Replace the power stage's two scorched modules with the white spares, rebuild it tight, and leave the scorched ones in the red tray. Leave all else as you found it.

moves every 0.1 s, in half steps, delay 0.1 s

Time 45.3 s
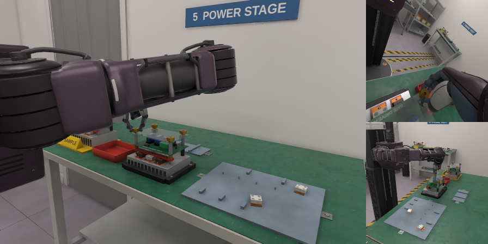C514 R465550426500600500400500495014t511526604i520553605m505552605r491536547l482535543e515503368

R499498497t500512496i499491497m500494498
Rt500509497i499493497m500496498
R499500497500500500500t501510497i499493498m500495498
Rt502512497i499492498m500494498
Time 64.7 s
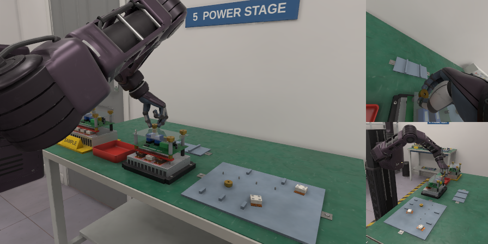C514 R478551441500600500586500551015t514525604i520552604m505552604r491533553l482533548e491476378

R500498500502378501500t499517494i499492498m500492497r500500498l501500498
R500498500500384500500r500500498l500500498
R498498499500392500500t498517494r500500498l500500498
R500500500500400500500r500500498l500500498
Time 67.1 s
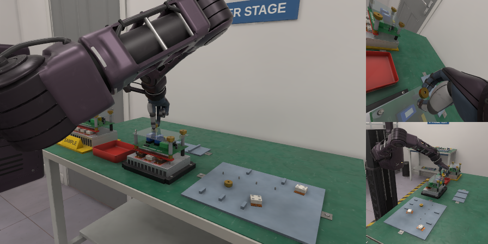C514 R478551440501600499506501600024t513522604i520558605m506557605r492534550l482533546e509480365

R496498502500622500500r500500502l501500503
R496500500500624500500t500505500i500496500m500497500r500500502e401482565
R496500500500626500500t500506500i500495500m500495500
R497498498499622497500t500506500i500495500e388492557
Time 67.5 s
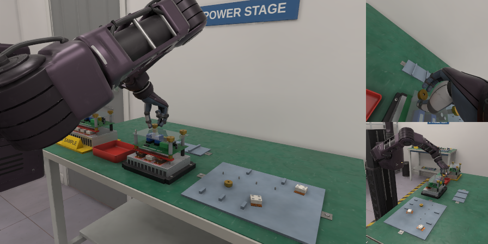C514 R478551441499600500581501558024t513521605i520557605m506558605r492534554l482533550e495478376

R497500498498590499500t500502499i500498500e411494540
R497498501500544500500t501507498i499499499
R499500502499478502500t503514496i499496498m499497498r500501498l500500498e521500492
R502500501500422500500t504521493i498492497m499493497r500500497
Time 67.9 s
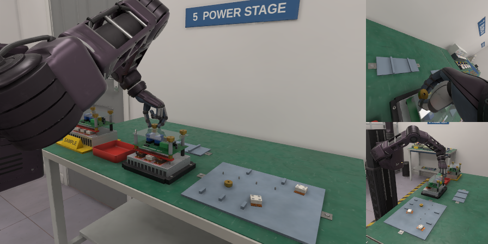C514 R478551441501600500600499503017t511523605i520553605m506554605r492533555l482533550e479477384

R503498499500386500500t504521493i499491498
R501498498500374500500r500500498l501500498e608510439
R500498500499374502500i499491497r500500498e623538433
R500498500501376503500t501519493i498490496r500500498l500500498
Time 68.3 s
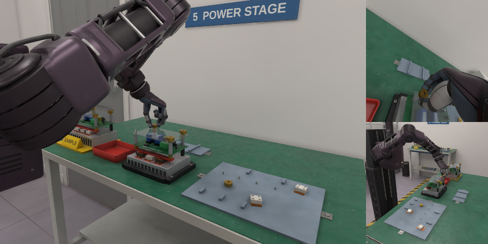C514 R478551441501600500585499552014t512526604i520552605m505551604r492534552l482533548e494476376

R500498500502382501500r500500498l500500498
R498498499500388500500r500500498
R498500499500396500500
R499498502502402501500t500518493i499488496r499501498l500501498
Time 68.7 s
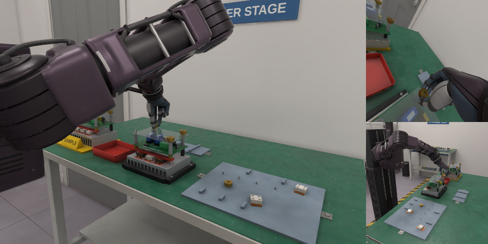C514 R478551440500600499512501599013t512527604i520554605m505552604r492533550l482533545e511483365

R499498502502408501500
R497498501502408501500
R497498501500402500500
R498498499500396500500
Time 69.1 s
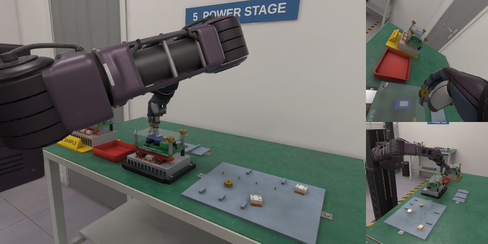C514 R478551441501600500451501587013t511527604i521553605m505552604r491534548l482534543e518494362

R498498499500388500500m500493497r500501499l500501499
R498498499502392501500e453536563
R497498498502432501500
R497498498500472500500
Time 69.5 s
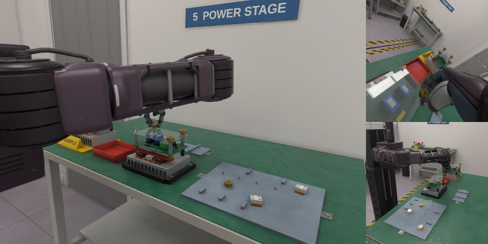C514 R478551441500600500406500533013t510528604i521553605m505553604r491535547l482535543e513507371

Rt502513495i498491497m500495498r500501500
Rt503513496
R499498497501500498500i498492498
Rt501506498i499496499m500498499
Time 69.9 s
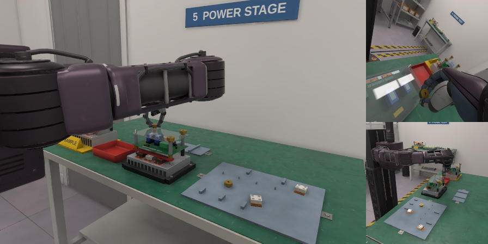C514 R478551441499600500402499521013t510527604i520553605m505553604r492536547l482535543e511508374

Rt499500500i501500500m500501500r500499500
R498500499499530497500t500498500i501502500m500502500
R500500500499576497500t500496500i500504500m500504500
R499498497501606498500e543450439
R497498498502612501500e523414446
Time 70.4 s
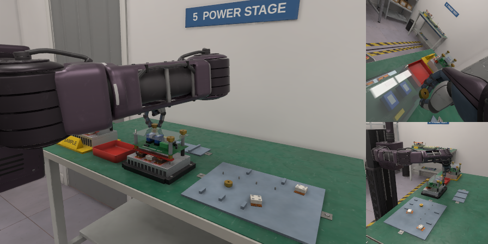C514 R478551441501600499409501541019t509524604i521555605m505556604r492535547l482535542e514506370

R496498500502604501500m500499500
R496498500502594501500
R496498500502586501500t502499500m500500501r500500503l500499501
R497498498501586503500m500501501r500499503l500499504e454428510
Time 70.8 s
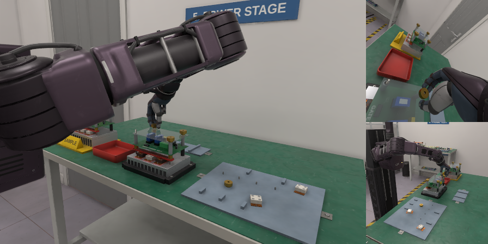C514 R478551441501600500458501591022t509522604i520558605m505556604r492535547l482535542e515488362

R498498499499592502500t502499501i500501500m500502501r500499506e474476517
R499498502500598500500t502499501l501499505
R498498503503608499500
R496498502503618499500r500500502e443498557
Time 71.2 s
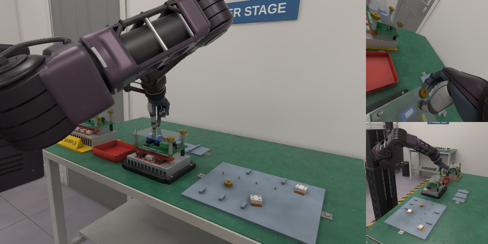C514 R478551440500600499517501599025t512521605i520558605m505558605r492534553l482533547e508480365

R495498501502622501500r500500502l500500502e430500563
R496500500500624500500t500506500i499495500m500495500e403486566
R497500501500624500500e395488563
R497500498498622499500t500501500i500495500m500494500e388492557
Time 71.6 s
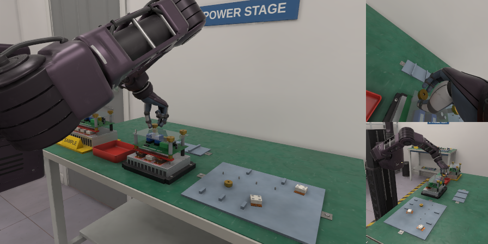C514 R478551441500600500582500557023t512521605i520557605m505557606r492534555l482533550e495478377

R496500500500584500500t502505499i500500499m500499499e418496537
R497498501500538500500t502511497i500498499m500498498r500500499l500500499
R498498499499470502500t503518494i499495498m500495497r500500497l500500498e528500489
R501498498499418502500t503521493i499492498m500492497l501500498
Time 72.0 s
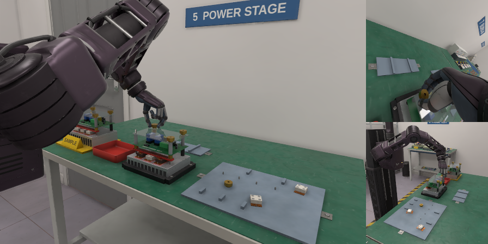C514 R477551441501600501600499503017t511524605i520554605m505553605r492534555l482533550e479477384

R503498499500386500500m500493497l501500498
R500498500500376500500i499491497m500493497r500500498l501500498e608514439
R500498500500374500500t501520493r500500498l500500498e620538434
R500498500500374500500r500500498l500500498
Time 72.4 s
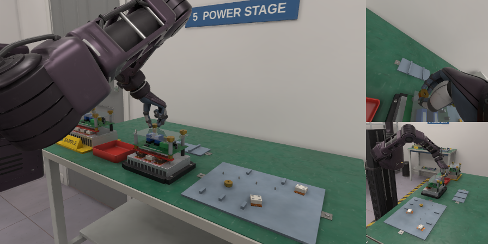C514 R477551441500600500578500562013t513526604i520553605m505551604r492534552l483533547e494476376

R500498500500382500500t500518494i498493498m500495498r500500498l500500498
R498498499500390500500t500520493i498492498m500494498r500500498
R498498499501398503500i498491497r500500498l500501498
R500498500502404501500t499518493m500493497r500501498
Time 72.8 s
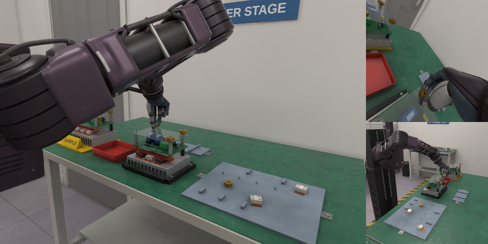C514 R478551441501600499510501600013t514527604i520554605m505552604r492534550l482533545e511484365

R499500502502410501500t499516494
R497500501500408500500t499515494m500493497l500501499
R498500499499402502500
R498500499499394502500t499516494r499501499
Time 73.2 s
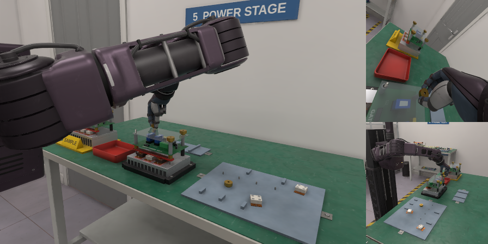C514 R478550441501600500450501586013t513527604i520554605m505552604r492534548l482534543e518495362

R498498499500386500500t499517494
R497498498502396501500t499510497i499494498m500495498e453532563
R497498498502434501500t500501500i500499500m500499500r501499501
R498498499501488498500t501498500i500502500m500501500
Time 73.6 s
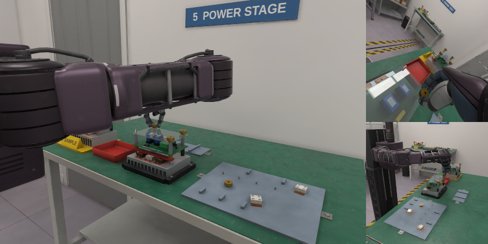C514 R478550441500600500408500539013t512527604i520554605m505553605r491535547l482535543e513508371

R499500497499552497500t501497500i500504500m500504500
R499500497499596497500t500497500i500504500e543458439
R498498499502614501500e534428439
R496496500502610501500i500499500
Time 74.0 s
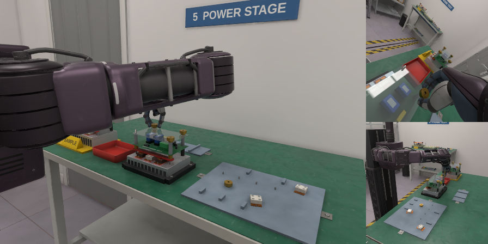C514 R478551441501600499414501551021t513524604i520558605m505556605r492534548l482535543e516504368

R496498500502600501500e481392477
R496498500502590501500t500498500i500499500m500501500r499500503l500499503
R497498498502586501500i500501500r499499503e451412508
R497498498499588502500m500501500r500499503l501498503e466458515
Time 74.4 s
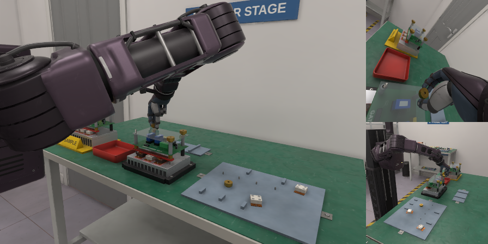C514 R478551441501600500459501591022t513522604i520557605m505557605r492534548l482535543e513485362

R497500501500594500500r500500504l500499503e480496523
R498498503502604501500l500500503
R498498503503616499500m500501500r500501503
R495498501503620499500r500500502
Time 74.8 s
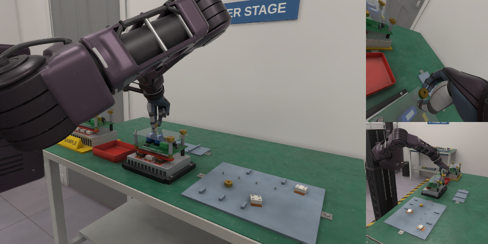C514 R478551440500600499527501596025t513521604i520558605m505558605r492533553l482533548e507480367

R496500500500624500500l500500501e410486565
R497500498500626500500t500505500i500496500m500496500e398486563
R498500499498626499500e390492560
R496498500500600500500t500501500i500496500m500496500e404496545
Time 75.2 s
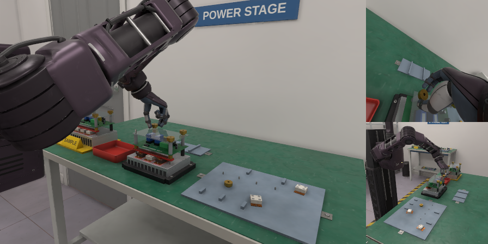C514 R478551441500600500589500546024t513521605i520557605m505558605r492533555l482533549e492477378

R496498500500558500500t501502499i499500500m500501500
R498498499500498500500t502507498i499499499m500499499r500500499
R501500498499436502500t502514496i499496498m500496498r500500498l501500498e555496474
R501498498500394500500t502520494i499492498m500492497r500500497
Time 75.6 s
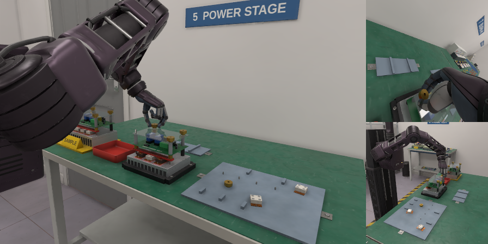C514 R478551441501600500600499505019t512523604i520554605m505555605r492533555l482533549e480477384

R501500498500378500500t502520493e604504443
R501498498500376500500t501520493i499493498r500500498l500500498e616532438
R500500500499374502500i499491497m500494498r500500498
R500500500500378500500r500500498l500500498
